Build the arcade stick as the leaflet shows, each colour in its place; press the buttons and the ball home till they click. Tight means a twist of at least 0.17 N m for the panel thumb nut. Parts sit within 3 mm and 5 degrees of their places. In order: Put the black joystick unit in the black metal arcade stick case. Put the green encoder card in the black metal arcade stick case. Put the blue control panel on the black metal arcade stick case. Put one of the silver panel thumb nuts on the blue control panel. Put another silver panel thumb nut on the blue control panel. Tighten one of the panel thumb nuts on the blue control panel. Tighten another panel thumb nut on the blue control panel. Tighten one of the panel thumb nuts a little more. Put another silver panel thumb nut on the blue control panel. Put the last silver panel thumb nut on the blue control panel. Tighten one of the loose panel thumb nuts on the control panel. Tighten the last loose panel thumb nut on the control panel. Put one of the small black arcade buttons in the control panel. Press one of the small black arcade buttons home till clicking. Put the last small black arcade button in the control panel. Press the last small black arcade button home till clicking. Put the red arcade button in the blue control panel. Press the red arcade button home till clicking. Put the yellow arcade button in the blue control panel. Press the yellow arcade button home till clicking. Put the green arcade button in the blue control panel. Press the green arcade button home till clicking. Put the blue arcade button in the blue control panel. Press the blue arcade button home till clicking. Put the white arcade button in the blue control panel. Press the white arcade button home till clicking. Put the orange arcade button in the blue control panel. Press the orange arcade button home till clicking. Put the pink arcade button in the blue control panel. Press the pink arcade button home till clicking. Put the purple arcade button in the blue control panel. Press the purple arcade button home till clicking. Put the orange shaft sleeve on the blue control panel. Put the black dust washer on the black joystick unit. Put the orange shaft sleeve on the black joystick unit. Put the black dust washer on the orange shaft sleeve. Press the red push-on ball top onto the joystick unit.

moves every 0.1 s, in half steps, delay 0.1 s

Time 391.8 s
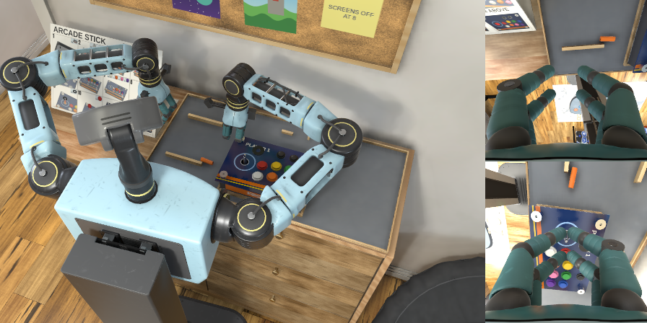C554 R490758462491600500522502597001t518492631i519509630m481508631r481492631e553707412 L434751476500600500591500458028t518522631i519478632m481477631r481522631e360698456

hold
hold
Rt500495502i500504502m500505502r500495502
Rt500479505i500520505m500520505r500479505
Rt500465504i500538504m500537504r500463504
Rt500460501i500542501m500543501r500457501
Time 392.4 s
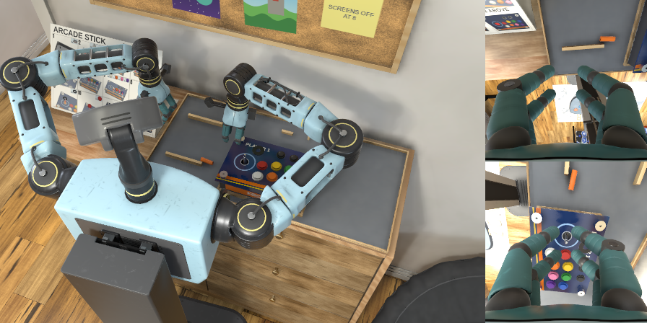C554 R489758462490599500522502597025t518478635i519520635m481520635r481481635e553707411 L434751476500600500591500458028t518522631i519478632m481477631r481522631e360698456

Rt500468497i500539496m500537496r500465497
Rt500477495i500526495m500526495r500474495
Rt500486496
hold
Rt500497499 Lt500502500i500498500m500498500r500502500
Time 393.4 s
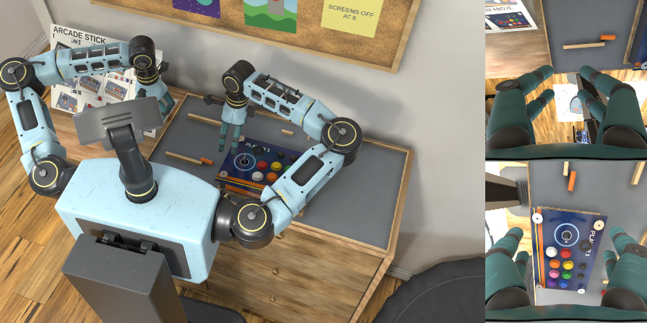C554 R488756462490600500524502597102t518441632i519559631m481559631r481440631e552706412 L432749476500600500591500458032t518525631i519476632m481476631r481524631e359698456

R433596524499522489500t500511500i500489500m500489500r500511500 L400590477
R430610525499524489500t500511497i500488497m500488497r500511498e434532560 L409588477
R433616522501522490500t500511493i500488493m500489493r500511493e431538557 L427574479
R447620516500520492500t500514485i500486486m500486486r500513487e438540546 L453548482
R464624510502514494500t500515483i500484483m500484483r500516483
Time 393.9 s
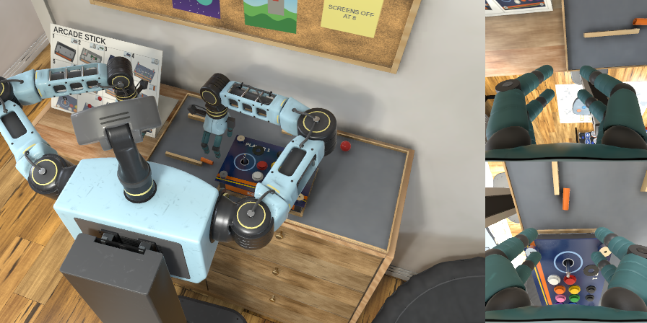C554 R476775467498600499538502592066t518459627i519542627m481542627r481458628e541710423 L415764472500600500591500458032t518525631i519476632m481476631r481524631e344707448

R482612505t500512487i500487486m500487486r500513486 L492510493
R492590500t500509491i500491490m500491490r500510489
R499560498t500508496i500492494m500492494r500508494
Rt500501500i500499499m500498499r500502499
Rt500501499i500500499m500500499r500500499
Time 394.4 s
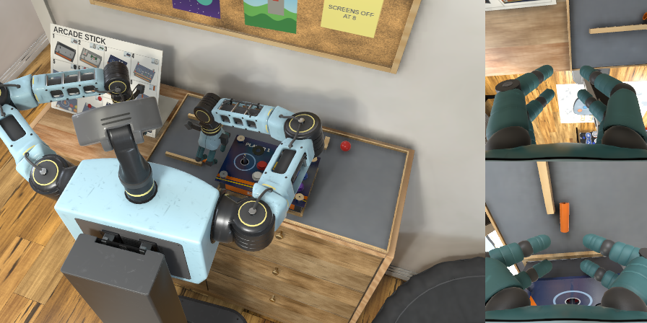C554 R472793468500600499543501590031t519477610i519524610m481524610r481475610e535719427 L413766472500600500591500458032t518525631i519476632m481476631r481524631e341709446

Rt500502499i500497499m500497499r500502499
Ri500497499m500498499
Ri500497499m500497499r500503499
Rr500502499
R501510496i500499500r500502500
R502522492501502498500i500499500m500499500
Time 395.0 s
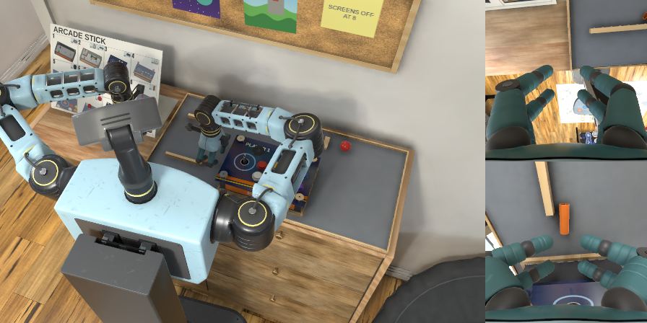C554 R472794468500600500543500590027t519479609i519522609m481522609r481478609e535720427 L413766472500600500591500458032t518525631i519476632m481476631r481524631e341709446

R502540492r500501500
R502554494
R501556496
R501548496
R501532496
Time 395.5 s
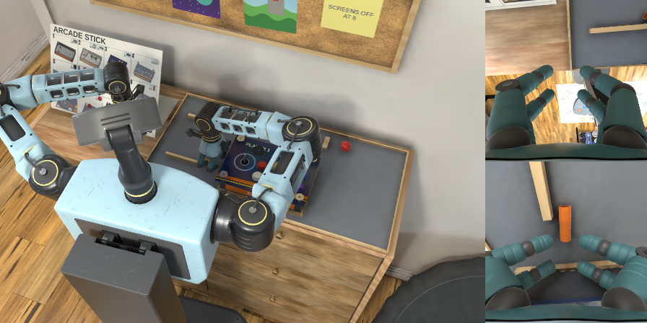C554 R472801468501600500543500590026t519479609i519521609m481521609r481479609e534723428 L413766471500600500591500458032t518525631i519476632m481476631r481524631e341709446

hold
hold
hold
hold
R502500499t500502500i500498500m500498500r500503500
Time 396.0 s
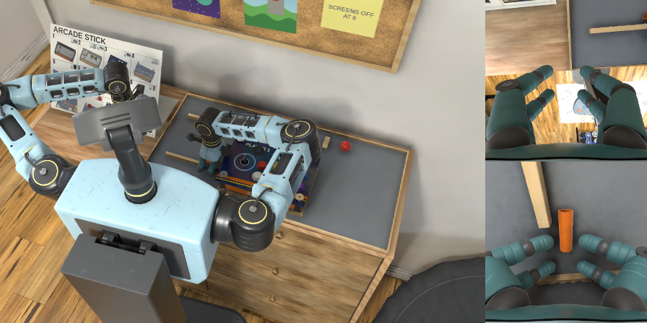C554 R472805468501600500543500590026t519479609i519521609m481521609r481479609e533725428 L413766471500600500591500458032t518525631i519476632m481476631r481524631e341709446

Rt500505500i500495500m500495500r500505500
Ri500495500m500495500r500505500
Rt500505500i500495500m500495500r500505500
Rt500505500i500495500m500495500r500505500
Rt500505500i500495500m500495500r500505500
